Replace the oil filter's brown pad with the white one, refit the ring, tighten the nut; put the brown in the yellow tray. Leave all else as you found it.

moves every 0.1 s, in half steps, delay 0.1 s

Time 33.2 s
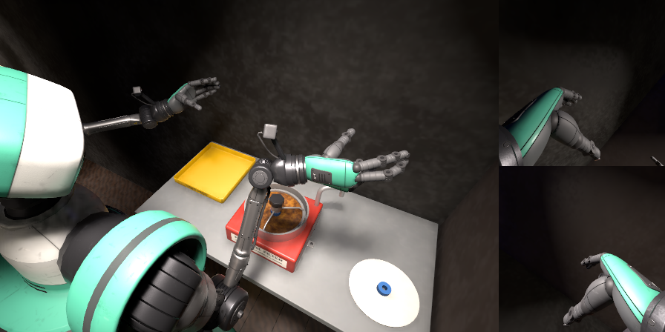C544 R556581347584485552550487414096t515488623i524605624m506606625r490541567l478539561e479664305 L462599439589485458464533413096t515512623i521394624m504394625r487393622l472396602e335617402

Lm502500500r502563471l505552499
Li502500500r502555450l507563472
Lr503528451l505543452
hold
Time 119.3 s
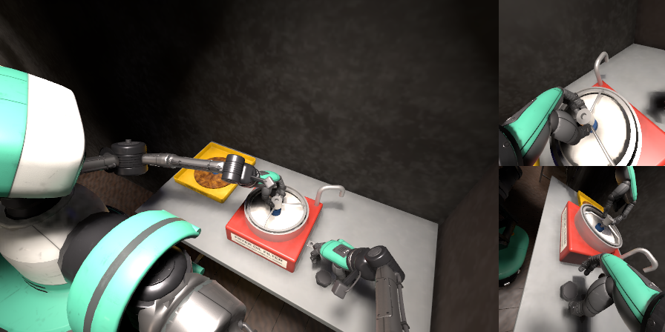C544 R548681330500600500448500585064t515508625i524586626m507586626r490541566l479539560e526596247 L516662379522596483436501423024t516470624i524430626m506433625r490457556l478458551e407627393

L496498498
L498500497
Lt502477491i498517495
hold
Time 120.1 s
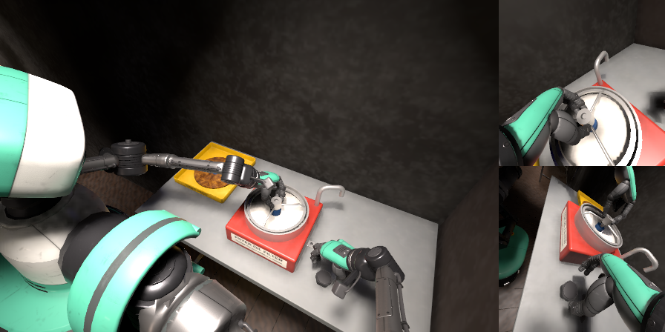C544 R549683331500600500448500585064t515508625i524587626m507586626r490541566l479539560e526596248 L516663379522596483436502423024t515470624i524431626m506433625r490457556l478458551e406627393

R502544499t501505500i500498500m500497500l500500499 L497522500t502482494i498513496m500509496
R499540498t501517498i500491499m500491498r500500498l500500498 Lt500494499i499504499m500503499
R497534500500500500500t500501500i500498500m500497500r500501500l501500500 Lt500501500i500499500m500499500
R498520501t500503500i500495500m500495500r500500501 L497498500t500501500i500499500m500499500
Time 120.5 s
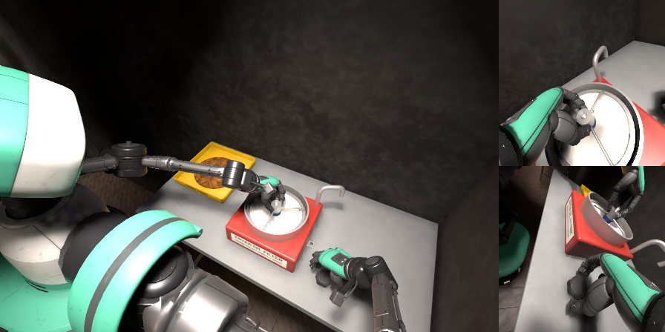C544 R549693330500600500448500585053t515515625i524583626m506581625r490540566l479539559e529598253 L516667379522596483436501423024t515471624i524430625m506433625r490457556l478458551e406628392

R500506500t499497500i500495500m500501501 L497496500t500502500i500499500m500498500
Rt500499500i500495500 Lt500502500i500498500m500498500
Rt500501500i500499500m500499500 Lt500507500i500495500m500495500r500501501l500501501
Rt501512498i499496499m500492498r500500498l500500499 Lt500511500i499491499m500492500r500501502l500500503
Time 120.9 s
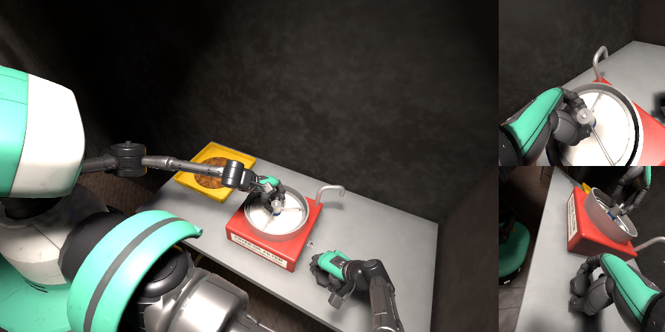C544 R549696330500600500448500585046t515517624i524576626m506579625r490540566l479539559e530598255 L515667379522596483436501423030t515473624i525427626m506429625r490457556l478458551e406628393

Rt502526494i499489498m499486497r500500497l500500498 L500500500i499494500m500494500r500502506l500501504
Rt504539486i498481495m499480493r500500497l500500497 Li499499500r500501504l501502506
Rt504541483i498479494m499477492r500500497 Lt500502501
Rt504541483i498478494m500476492r500500497l501501497 Lr501502503l501501502
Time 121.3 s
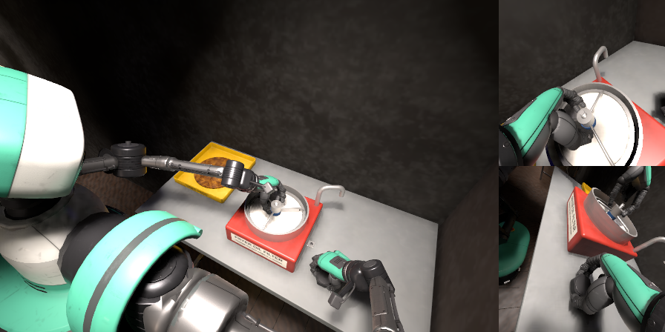C544 R549696330500600500448500585038t516522624i523574625m506576625r490540564l479539558e530598254 L515667379522596483436501423046t515483624i524420626m506423625r490459561l478459555e406628393

Rr500500497 Li500501500m501500500r501502503l500500502
Rt502534488i499482496m500480494r500500497l501501498 Lr500501503
Rt501528491i499486497m499483495r500500497l500500498
Rt501527492i498488498m499484496l500500498 Lr500499501
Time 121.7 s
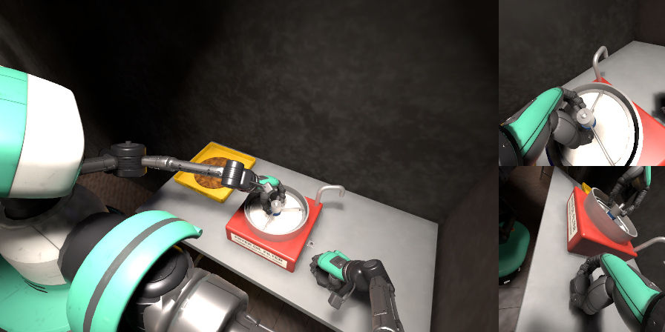C544 R549696330500600500448500585037t516522624i524573625m507575625r490540561l479540555e530598254 L515667379522596483436501423046t515483625i523422626m506423625r491461564l478460558e406628393

R500494500t501524493i498489498m499485496r500501497l500500498 L500494500t500503500i500498500m500497500r500499501
R500472500t502523494i498490498m500486496l500501498 L500470500r500499501l501501501
R500442500t502522494 L497444502r500500501
R498412501t502523494r499501499 L478436510r500500501
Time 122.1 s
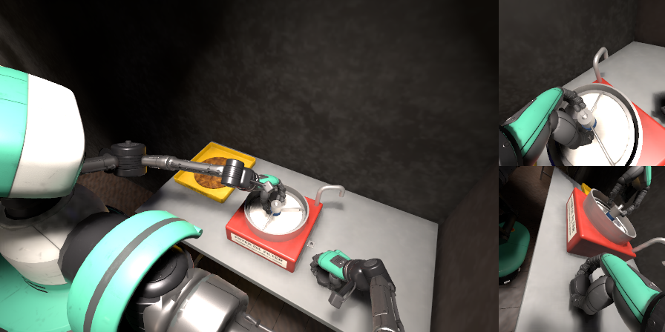C544 R549694330500600500448500585038t515522624i524573625m506576625r490541557l479540552e529598253 L516664379522596483436501423049t515485625i523421626m507421625r490460565l478460559e406627393

R493394507t502529491i499487497m499483495l500501499 L453440520499502498500e462482536
R483390521t503534488i498484496m499481493r500502499 L422462535495502496500e426496547
R473396541t504539485i498481495m499478492 L400482548494502495500e397510548
R460412562 L390494552493504497500e381512542
